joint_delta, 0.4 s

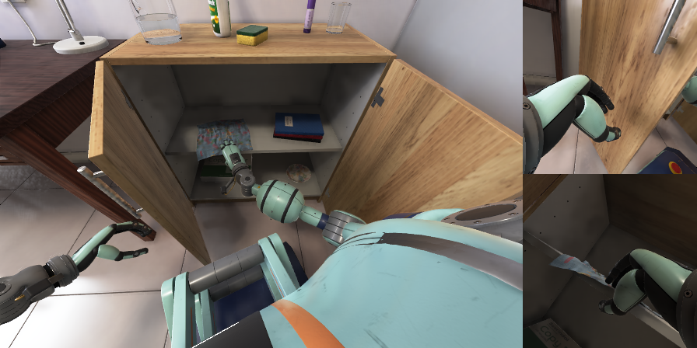R joints 21 17 -41 85 -64 -35 89, 667 -109 442, 80 2 -60, 60 2 80, 33, tips 15 23 125, 21 71 126, 4 71 126, -13 68 122. L joints 43 79 -82 121 -39 5 152, 392 200 467, -10 -73 -68, -97 23 -10, 36, tips 14 -22 125, 21 -72 125, 4 -73 125, -13 -73 122. Torso joints 20. Camera 113 -31 960, 58 -26 -77, -40 -92 1

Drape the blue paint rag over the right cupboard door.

R492499503505471496520484t500508500i500490500m500491500r500491500 L501500499500500500501501t500500500i500500500m500500500r500500500
